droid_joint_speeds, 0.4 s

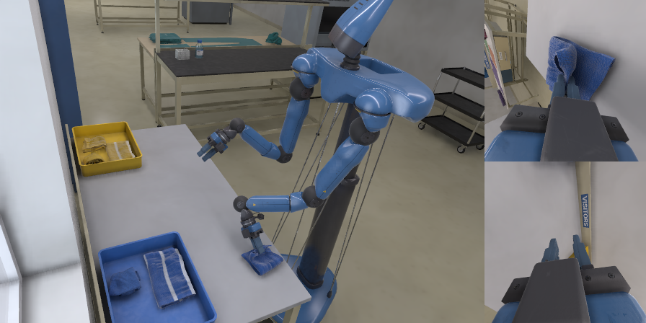R joints 12 -2 131 9 -80 -99, 540 -275 1128, 77 0 -64, 64 0 77, 31. L joints -30 14 66 -33 -111 40, 417 154 868, -17 68 -71, 17 -69 -70, 8. Torso joints 796. Base. Camera 1098 1068 2045, -42 -73 -54, -89 44 11

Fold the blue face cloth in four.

[0.00, 0.00, 0.01, 0.00, 0.00, 0.00, 0.67, -0.08, 0.24, -0.60, -0.04, 0.11, 0.23, 0.95, 0.000, 0.000, 0.000, 0.000]
